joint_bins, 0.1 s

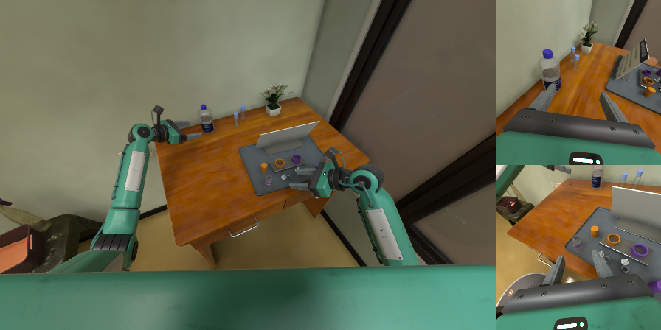R joints -1 27 -3 129 -119 76 -32, 479 -178 136, 42 68 -60, 85 -52 1, 55. L joints 27 18 -3 85 66 -62 129, 743 227 139, 62 -67 -40, -75 -67 -4, 88. Torso joints 613. Base. Head -1 52. Camera 129 -2 664, 62 -1 -79, -2 -100 0

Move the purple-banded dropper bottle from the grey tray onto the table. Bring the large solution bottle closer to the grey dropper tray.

133 124 118 120 123 127 125 127 135 124 128 111 128 134 123 204 128 128 128 128 128 128
